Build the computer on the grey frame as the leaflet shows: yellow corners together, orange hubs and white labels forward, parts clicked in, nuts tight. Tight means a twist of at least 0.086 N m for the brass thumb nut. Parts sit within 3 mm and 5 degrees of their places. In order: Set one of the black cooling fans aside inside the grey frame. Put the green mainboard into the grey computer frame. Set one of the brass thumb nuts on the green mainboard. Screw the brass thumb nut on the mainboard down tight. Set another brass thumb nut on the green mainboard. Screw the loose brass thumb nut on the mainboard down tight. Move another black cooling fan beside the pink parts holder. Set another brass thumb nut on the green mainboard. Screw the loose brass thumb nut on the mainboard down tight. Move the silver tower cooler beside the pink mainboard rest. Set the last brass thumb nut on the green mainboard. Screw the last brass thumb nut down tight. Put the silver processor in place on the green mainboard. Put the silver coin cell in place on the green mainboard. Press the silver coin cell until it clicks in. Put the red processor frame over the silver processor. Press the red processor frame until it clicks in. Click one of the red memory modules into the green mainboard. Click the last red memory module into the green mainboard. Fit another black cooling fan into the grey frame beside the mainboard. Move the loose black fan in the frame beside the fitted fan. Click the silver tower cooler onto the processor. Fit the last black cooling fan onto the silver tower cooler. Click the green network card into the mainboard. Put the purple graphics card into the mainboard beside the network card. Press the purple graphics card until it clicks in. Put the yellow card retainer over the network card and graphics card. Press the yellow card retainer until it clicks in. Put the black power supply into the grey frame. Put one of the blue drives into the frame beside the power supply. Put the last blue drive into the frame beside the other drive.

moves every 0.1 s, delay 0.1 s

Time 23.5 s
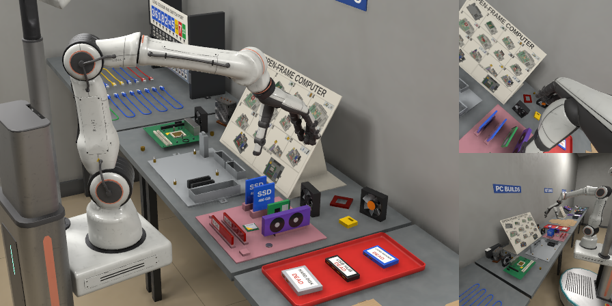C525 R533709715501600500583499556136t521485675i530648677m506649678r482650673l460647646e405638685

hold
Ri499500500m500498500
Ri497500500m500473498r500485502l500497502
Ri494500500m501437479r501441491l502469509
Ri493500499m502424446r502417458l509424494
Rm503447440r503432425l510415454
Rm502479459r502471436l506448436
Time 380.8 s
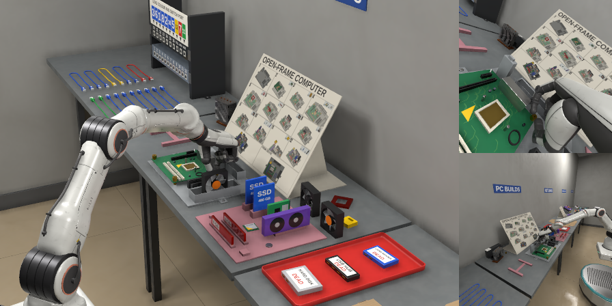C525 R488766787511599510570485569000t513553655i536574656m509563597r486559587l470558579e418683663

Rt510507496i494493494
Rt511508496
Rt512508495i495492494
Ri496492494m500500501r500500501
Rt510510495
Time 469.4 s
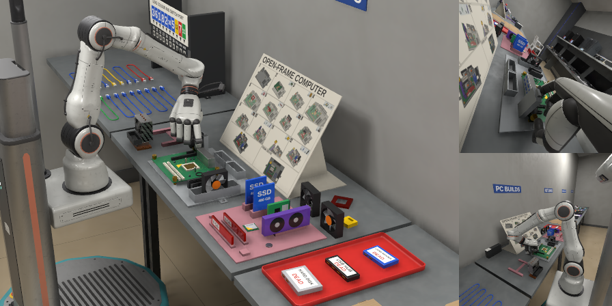C525 R464767828500599484494484402000t514552655i534577656m509563599r486559589l469558580e387659818

Rt511509495i496492495
Rt510510495
Ri499492496
Rt502498499i499503500
Rt501495499i499506500
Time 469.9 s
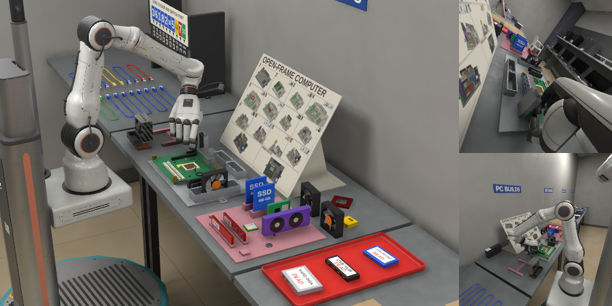C525 R463767828500599484494484402000t524549655i526579655m509563599r486559589l469558580e387659818

hold
Rt495497500i504503500
Rt489501500i509499500
Rt486505500i512495500
Rt490507500i509494500
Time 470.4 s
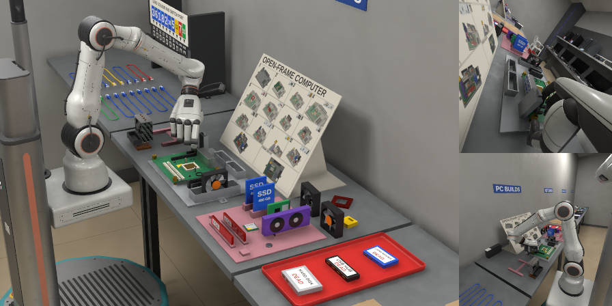C525 R464767828500599483494483402008t519545654i530584656m509563599r486559589l469558580e388660818

Rt498508499i503493499
Rt505509498i497491497
Rt508511497i493489495
Rt508507499i494492497
Rt509506498
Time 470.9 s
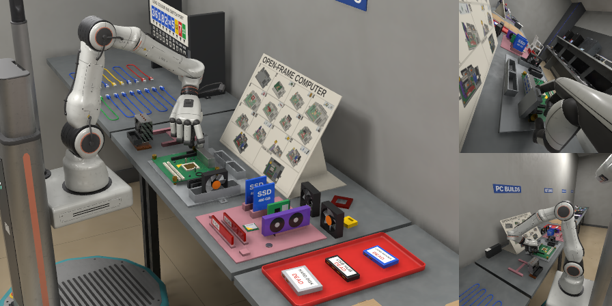C525 R464767828500599483494483402000t512554654i537575655m509563599r486559589l469558580e388660818

Rt510506497i496494496
Rt510507496i495493495
Rt511507496
Rt511508495i495493494
Rt511509495i496493494
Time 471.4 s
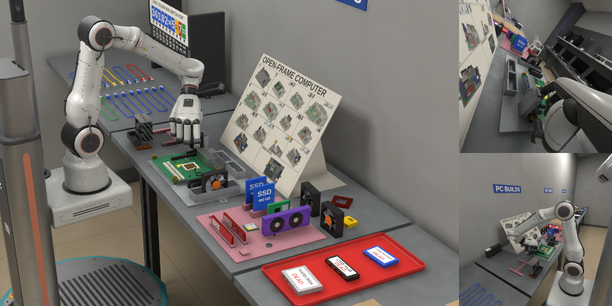C525 R464767828500599484494484402000t516551655i532578657m509563599r486559589l469558580e387659818

hold
Rt508510495i499492496
Rt504499499i499502500
Rt503496499i499505500
Rt501495499i499506500
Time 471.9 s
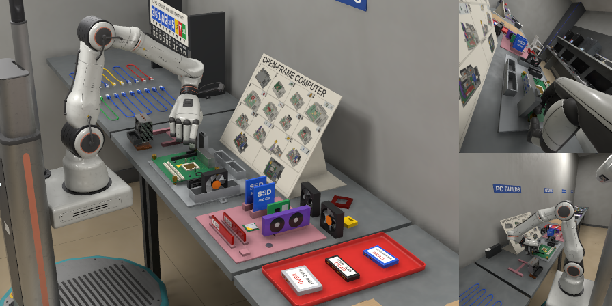C525 R463767828500599484494484402001t524549655i526580655m509563599r486559589l469558580e387659818

Rt498496500i502504500
Rt491500500i507500500
Rt487504500i511496500
Rt488507500i511494500
Rt494507500i505494500
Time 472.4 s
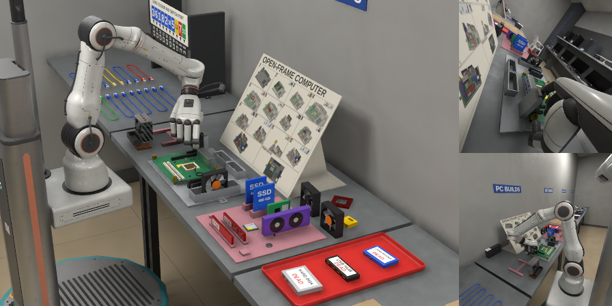C525 R464767828500599483494483402006t516546654i533584655m509563599r486559589l469558580e388660818

Rt502508499i499492498
Rt507510498i494490496
Rt508510497i494490496
Rt508507498i495493497
Rt509506497
